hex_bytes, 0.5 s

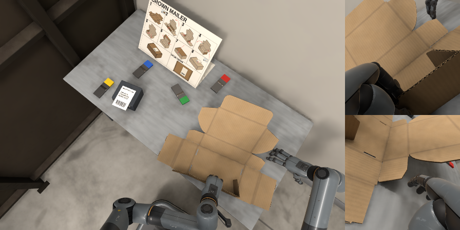R 535 987 58, 3 100 -5, -70 6 71, 96, tips 17 -37 107, 32 130 106, 6 131 107, -21 131 104. L 194 976 -11, 3 100 8, -40 8 -91, 0, tips 17 -37 122, 24 -50 123, 6 -49 124, -14 -42 57. Base. Camera 1827, 1 95 31, 100 -1 0

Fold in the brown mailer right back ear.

AD88B68057FD7E55C7000800800800800800800800800800800800800800800800800800800FFF800800800800800800800800800800800800800800800
